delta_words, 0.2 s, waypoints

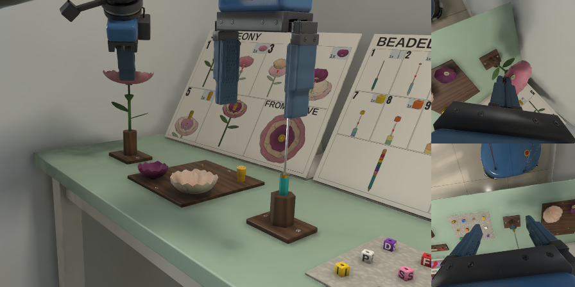R 50 74 497, 0 100 0, -67 0 74, 94. L -166 82 862, -5 87 49, -9 -49 87, 5. Base. Camera 265, 1 25 97, 100 -3 0

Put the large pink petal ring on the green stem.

R right 0 L left 1 down 10 near 1 tipaway 0 open 2
